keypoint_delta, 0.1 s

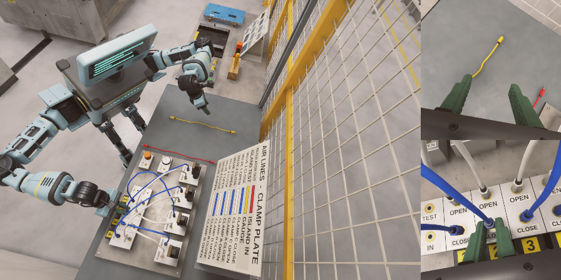R -274 989 199, 56 82 -13, -21 -2 -98, 15. L 75 831 701, 49 87 8, 16 0 -99, 57. Base. Camera 1062, 10 85 52, 99 -11 0

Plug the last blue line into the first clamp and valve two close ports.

R502513499494501488500502517 L501500499499501500499501500 B500500500
